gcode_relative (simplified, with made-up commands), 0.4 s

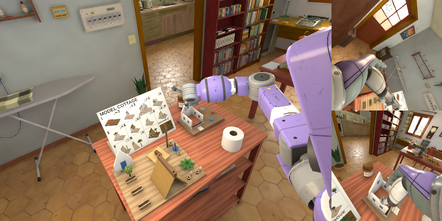R 351 -680 972, 25 -20 -95, -57 -82 3, 20, tips 15 23 124, 15 71 125, 6 44 73, -10 41 65. L 481 96 1269, 29 -95 -5, -90 -29 31, 96, tips 15 12 123, 21 -106 124, 4 -106 125, -13 -107 122. Base. Camera 379 162 1597, 10 -79 -61, -100 -7 -7

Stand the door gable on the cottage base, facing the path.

T1 G91 G1 X68.0 Y66.4 Z9.6 A0.1 B-0.6 C14.2 S19.6
